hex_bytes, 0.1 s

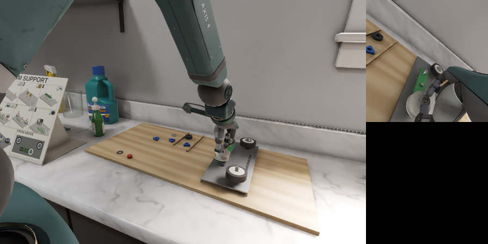R 136 286 545, 0 100 0, 64 0 77, 9, tips 17 30 106, 18 63 108, 6 45 62. Base. Camera 362, 1 34 94, 100 -3 0

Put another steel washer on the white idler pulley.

800801827800800800FFF800800800800800800800800800800800800
